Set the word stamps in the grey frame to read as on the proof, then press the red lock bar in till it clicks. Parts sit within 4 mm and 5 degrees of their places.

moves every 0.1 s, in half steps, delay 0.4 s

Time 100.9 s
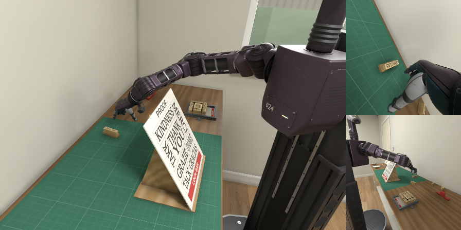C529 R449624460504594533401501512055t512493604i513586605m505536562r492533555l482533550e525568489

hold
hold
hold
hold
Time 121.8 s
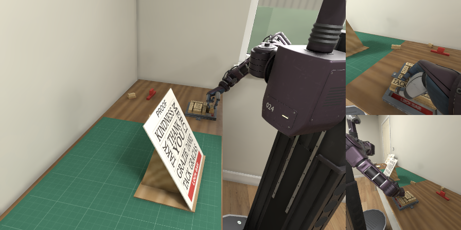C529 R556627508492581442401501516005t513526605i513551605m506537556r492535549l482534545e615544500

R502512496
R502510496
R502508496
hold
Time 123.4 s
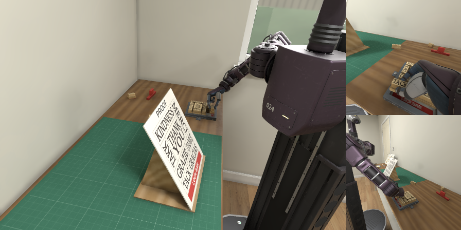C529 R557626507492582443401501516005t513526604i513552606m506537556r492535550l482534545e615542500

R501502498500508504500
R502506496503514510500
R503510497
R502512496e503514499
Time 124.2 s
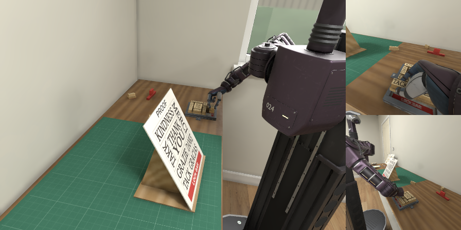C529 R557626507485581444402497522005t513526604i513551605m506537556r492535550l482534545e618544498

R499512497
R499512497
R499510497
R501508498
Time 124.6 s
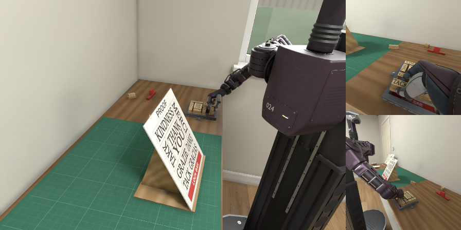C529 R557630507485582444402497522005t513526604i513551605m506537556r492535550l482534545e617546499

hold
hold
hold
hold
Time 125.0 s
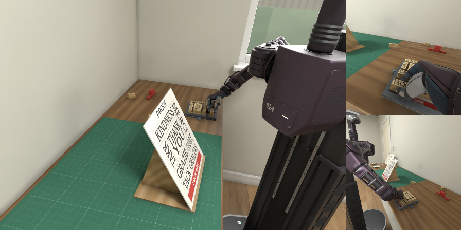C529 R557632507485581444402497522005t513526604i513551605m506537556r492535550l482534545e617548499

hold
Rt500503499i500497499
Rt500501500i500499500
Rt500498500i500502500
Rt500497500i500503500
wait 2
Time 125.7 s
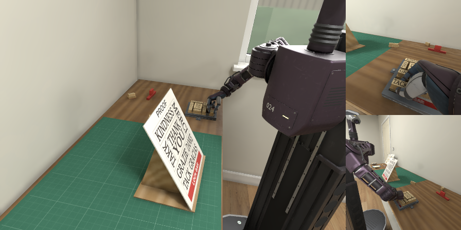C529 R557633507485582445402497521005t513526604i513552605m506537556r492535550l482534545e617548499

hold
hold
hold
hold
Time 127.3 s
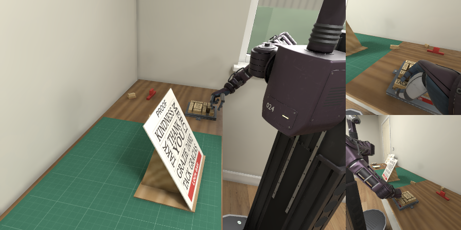C529 R562628506485582444402497522011t512523604i513556605m506537559r492533553l482534547e620542497

R489514500m500499501
R487506501
R482500501
R480498501m500500501
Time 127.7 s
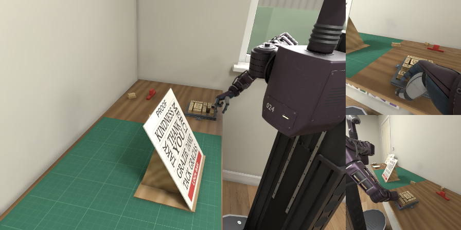C529 R567631505484581444402496522011t512523604i513556605m506538561r492533555l482533550e620544497

R483498499
R485500500
hold
hold
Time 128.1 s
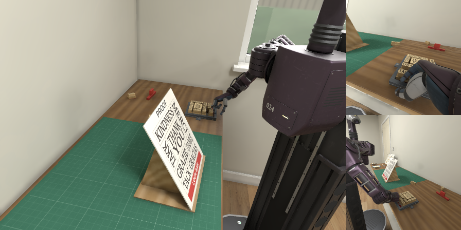C529 R565633506485582444402497522010t512523604i513556605m506537562r492533556l482533550e618546498

R499498497
hold
hold
R503500497
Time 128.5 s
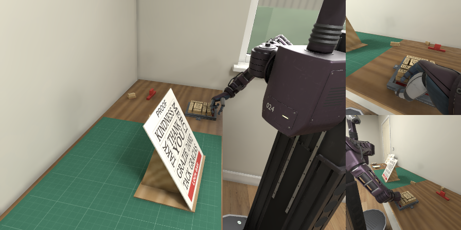C529 R562633506485582444402497522011t512523604i513556605m506537562r492533556l482533550e617546499

R508498497
R513496495
R513492495
R509480495
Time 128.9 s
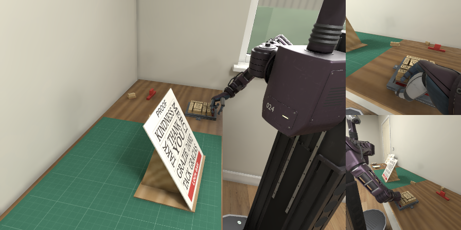C529 R562633506485582444402497522011t512523604i513556605m506537562r492533556l482533550e617546499

R503470497500502500500
R502470496501508498500
R498476495503518497500e507468492
R495484491506534496500e503456493
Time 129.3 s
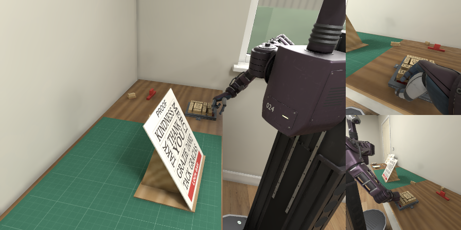C529 R564633506485582444402497522011t512523604i513556605m506537562r492533556l482533550e618545498

R493492491509548493500e499448493
R496496490509552489500e493454495
R497498490507548488500e493464497
R497498492505546489500e492472499
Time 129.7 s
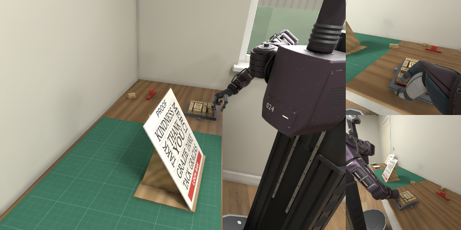C529 R565628505483582446404497527011t512523604i513556605m506537562r492533556l482533550e620539497

R494500493504544491500e494480500
R493500491502544490500e490484503
R493498491502544490500e468478515
R493498491501548487500e425470534
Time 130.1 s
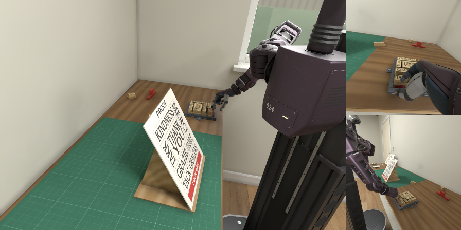C529 R563626504472586458417501556011t512523604i513556605m506537562r492533556l482533550e619530496

R490500492501558483500e380470550
R491502490498568480500e363482550
R493502491496574479500e365494540
R496502490496566483500e390502526
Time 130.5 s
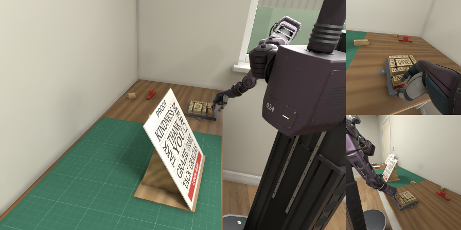C529 R562626503467589468437504578011t512523604i513556605m506537562r492533556l482533550e616526496

R497502492496546488500e423506514
R496500494499526493500e452504506
R494496498499516497500e447498502
R494498498499514497500e426502500
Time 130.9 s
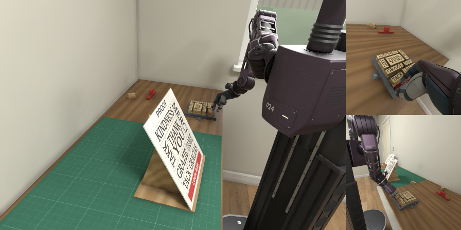C529 R561626502467592481475512596011t512523604i513556605m506537562r492533556l482533550e592521505

R493496501501514498500e400500496
R494498500499514497500e383506489
R498502495499514497500e381516486
R499506491497512497500e399524483
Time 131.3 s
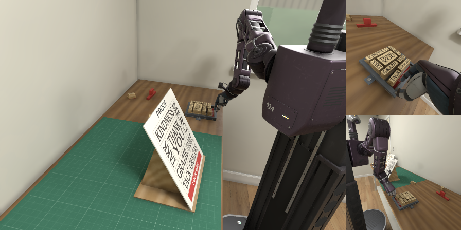C529 R560626502469594486499514599011t512523604i513556605m506537562r492533556l482533550e580522507

R503508493499510497500e428526486
Re461518490
R501502498500502500500
hold
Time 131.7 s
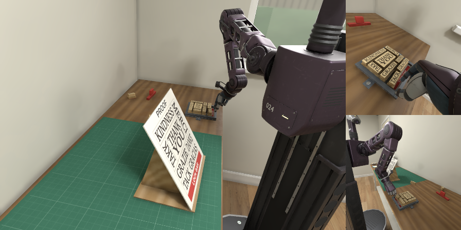C529 R559626502469594488509515598011t512523604i513556605m506537562r492533556l482533550e559523506

hold
R496510498e476520495
R494522498e453540489
R496528498e445550486
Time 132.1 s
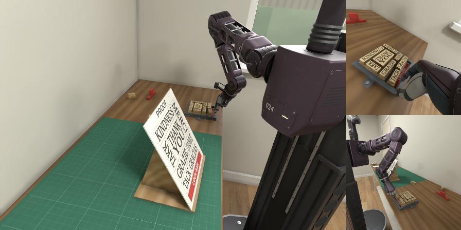C529 R560628501470595489514516598011t512523604i513556605m506537562r492533556l482533550e549526504

R496526498e454546486
R498516499e459534483
R496508498e459528479
R494502500e460520477
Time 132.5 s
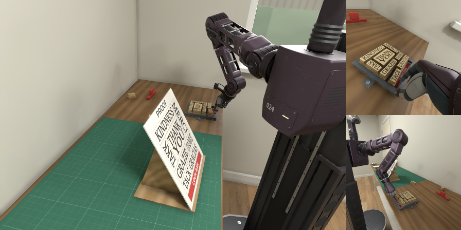C529 R559630501470595489513516598011t512523604i513556605m506537562r492533556l482533550e545529503

R492502499e463516479
R491500501e471508482
R491500501e478506485
Re485504489
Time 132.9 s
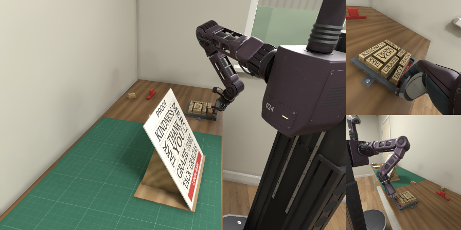C529 R558633501469595489513516598011t512523604i513556605m506537562r492533556l482533550e536537500

hold
hold
hold
hold
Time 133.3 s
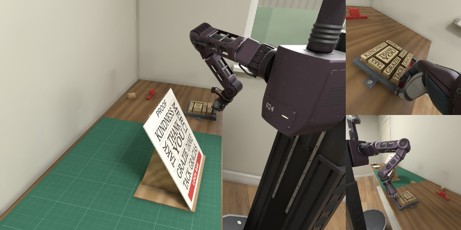C529 R557634502470595489513516598011t512523604i513556605m506537562r492533556l482533550e530539496

R506494496
R509486495e504492502
R510470496e501478498
R504454500t500498500i499502500e496460490
R490444524504492502500e492440484
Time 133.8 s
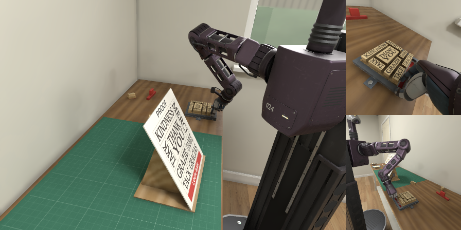C529 R556634502470595489513516598011t512523604i513556605m506537562r492533556l482533550e529539495

R469444550506486502500t500496500i500503500e495428476
R454448565508482501500e489430469
R447450567508482501500t500496500i500504500
R442452563507482503500
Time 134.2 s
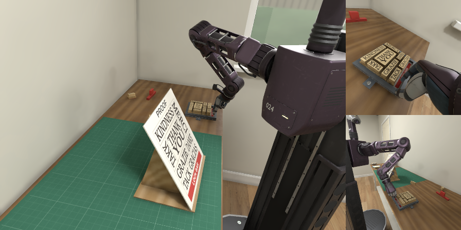C529 R558629501470595489513516598011t512523604i513556605m506537562r492533556l482533550e529535495

R438450561507482503500t500496500i500504500
R435448560507480503500
R433446559507480503500t500496500i500504500e491462468
R432444556507482503500e496468472
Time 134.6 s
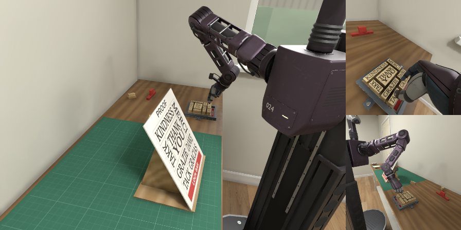C529 R550618513470595489502512599016t512519604i513559605m506537562r492533556l482533550e527522489

R432444556507482503500t501496500i500504500e502468479
R429440557507482505500e508470486
R430442556507482505500t500496500i500504500
R428448555507482505500
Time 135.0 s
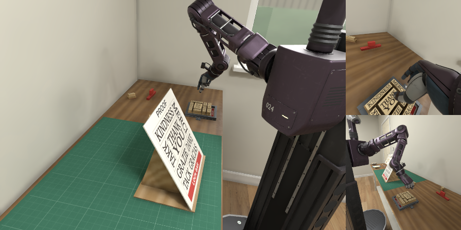C529 R538608525470595489489508599022t512515604i513563606m506537562r492533556l482533550e525513483

R429456551507482505500t500498500
R454474533
R481488514
R498498499502500501500
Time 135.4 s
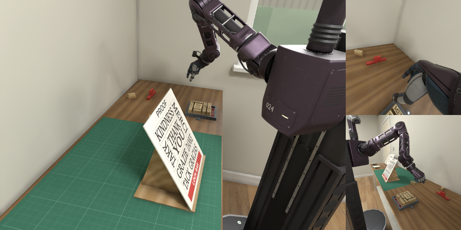C529 R524597537469594489477503597028t513511604i513567606m506537562r492533556l482533550e526507479

hold
hold
hold
hold
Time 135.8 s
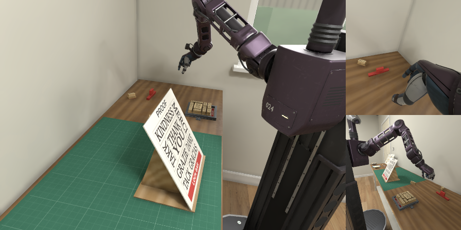C529 R514591544468594489469500595031t513510604i513569606m506537562r492533556l482533550e528506480

hold
hold
R503498497
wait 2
R499500497
hold
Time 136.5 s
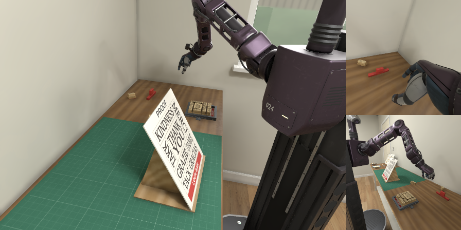C529 R515591544467594490469500595031t513510604i513569606m506537562r492533556l482533550e528506480

hold
R502502501
R502508505496502498500
R503516510494504498500e524504525
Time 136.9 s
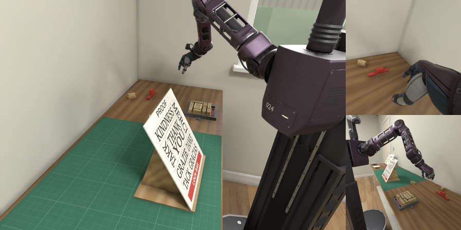C529 R515591544467594490469500595031t513510604i513569606m506537562r492533556l482533550e528506480

R501524513492504499500e538502535
R499532517492506499500e548506546
R495538522493506497500e553512550
R490544524493506495500e558520554
R483548525493506495500e561532557
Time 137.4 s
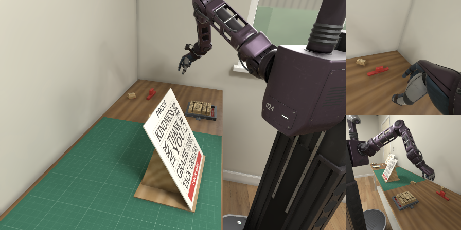C529 R515593545468594488470502595031t513510604i513569606m506537562r492533556l482533550e529506482

R474552526495508496500e561544557
R465550527499510497500e557556556
R456548528502512496500e551568549
R446542526505514498500e538576544
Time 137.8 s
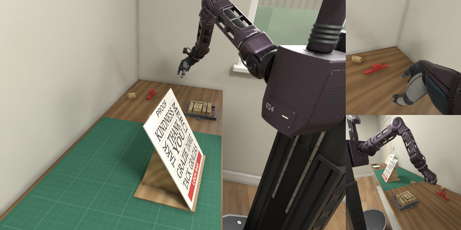C529 R514601549469594484474508596031t513510604i513569606m506537562r492533556l482533550e539508491

R438536524506518500500e528586537
R431526526510522502500e513588527
R430516519508524501500e496584516
R429506514508526501500e484584508
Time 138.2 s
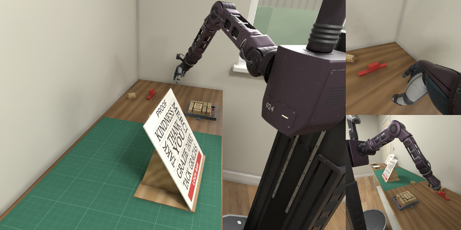C529 R508611555471594484481510598031t513510604i513569606m506537562r492533556l482533550e551518502

R432496509510528502500e476576501
R436488504509528504500e468564493
R444482499507528503500e462554487
R453478494504528502500
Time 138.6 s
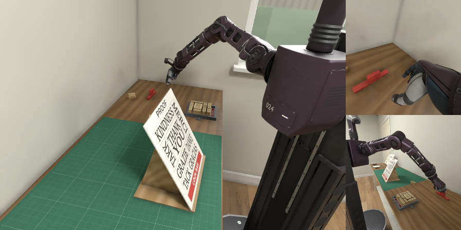C529 R495617561469595492494506600031t513510604i513569606m506537562r492533556l482533550e554534507

R461476490504526502500
R468476489504522502500
R478480491502516501500
R486484492499512502500
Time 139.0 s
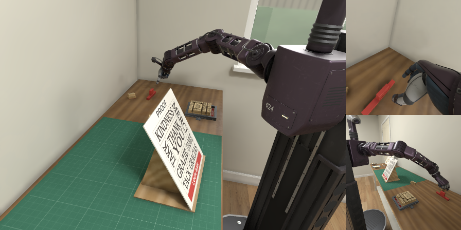C529 R483615563467594503513501599031t513510604i513569606m506537562r492533556l482533550e549546506

R492490494
hold
hold
hold
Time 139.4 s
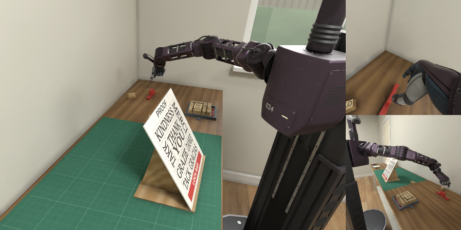C529 R476611562468594509528500596031t513510604i513569605m506537562r492533556l482533550e543552504

R503508497t500495500i500504500
R503518497
R502536496503500499500t500496500
R501550498
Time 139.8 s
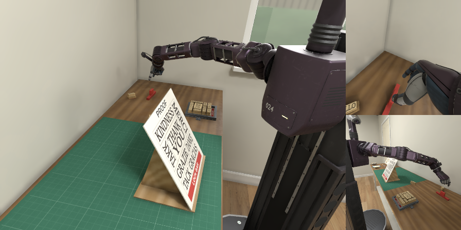C529 R475610561467594510531501595031t513510604i513569605m506537562r492533556l482533550e541553503

R501558498
R502554496
R502538496
R502522496
